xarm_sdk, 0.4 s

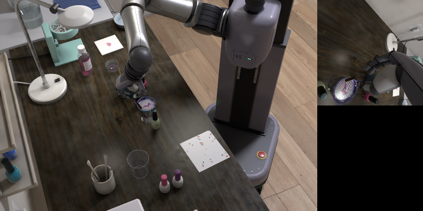R 442 -294 152, -26 19 -95, 20 -95 -25, 23, tips 13 21 104, 20 57 105, 5 57 105, -8 34 55. Camera 1202 167 1120, -59 -28 -76, -38 92 -5
arm.set_servo_cartesian([442.3, -294.2, 152.2, -165.4, 12.1, 14.9])
arm.set_gripper_position(241)
arm.move_thumb(12.6, 21.4, 104.2)
arm.move_index(19.8, 56.7, 104.9)
arm.move_middle(5.1, 57.1, 104.9)
arm.move_ring(-8.4, 33.7, 55.2)

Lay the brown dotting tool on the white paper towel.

arm.set_servo_cartesian([432.7, -284.9, 113.6, -165.4, 12.1, 14.9])
arm.set_gripper_position(243)
arm.move_thumb(12.8, 21.2, 104.2)
arm.move_index(19.8, 56.8, 104.9)
arm.move_ring(-8.4, 33.7, 55.1)
